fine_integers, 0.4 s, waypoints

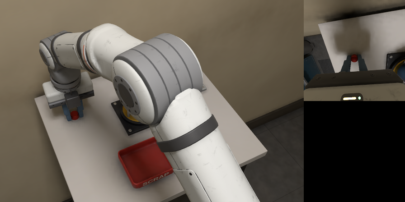R 686 132 14, 0 0 -100, -4 -100 0, 21. Camera 92 220 763, 56 -30 -77, -44 -90 3
68572,13152,1358,31397,-692,16,2111

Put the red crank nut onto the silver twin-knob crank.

68602,13157,2423,31402,-417,11,0
